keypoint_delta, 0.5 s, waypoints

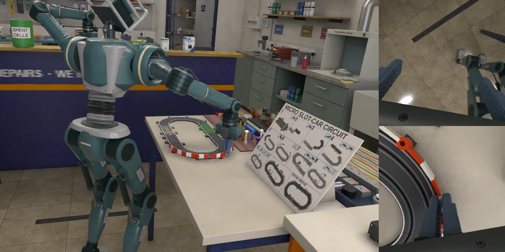R 200 561 1326, 0 100 0, 78 -1 -63, 5. L -590 262 2019, 0 100 0, 87 0 -49, 110. Base. Camera 581, 2 33 95, 100 -6 0

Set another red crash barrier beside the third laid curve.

R501484500494500506505500496 L500500500
